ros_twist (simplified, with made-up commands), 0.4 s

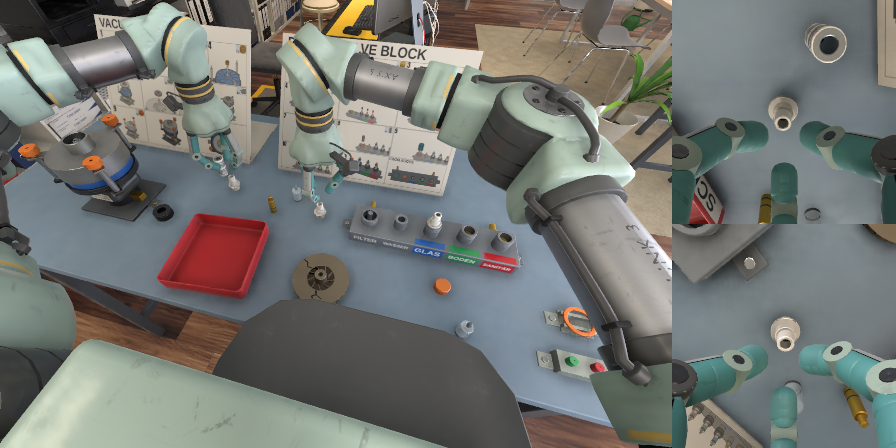R 478 154 84, 0 0 -100, -42 91 0, 24, tips 0 -20 146, 17 10 146, -17 10 146. L 509 383 84, 0 0 -100, 95 31 0, 24, tips 0 20 146, 17 -10 146, -17 -10 146. Base. Head 14 52. Camera 99 22 485, 59 15 -79, 25 -97 0

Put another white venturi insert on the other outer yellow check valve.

right_twist: {linear: {x: -0.001, y: 0.001, z: -0.007}, angular: {x: 0.00, y: 0.00, z: 0.00}}
right_gripper: {position: 0.024}
right_thumb: {thumb_x: 0.000, thumb_y: 0.000, thumb_z: 0.000}
right_index: {index_x: 0.000, index_y: 0.000, index_z: 0.000}
right_middle: {middle_x: 0.000, middle_y: 0.000, middle_z: 0.000}
left_twist: {linear: {x: -0.001, y: -0.003, z: -0.007}, angular: {x: 0.00, y: 0.00, z: 0.00}}
left_gripper: {position: 0.024}
left_thumb: {thumb_x: 0.000, thumb_y: 0.000, thumb_z: 0.000}
left_index: {index_x: 0.000, index_y: 0.000, index_z: 0.000}
left_middle: {middle_x: 0.000, middle_y: 0.000, middle_z: 0.000}
cmd_vel: {linear: {x: 0.000, y: 0.000}, angular: {z: 0.000}}
head: {pan: 0.00, tilt: 0.00}
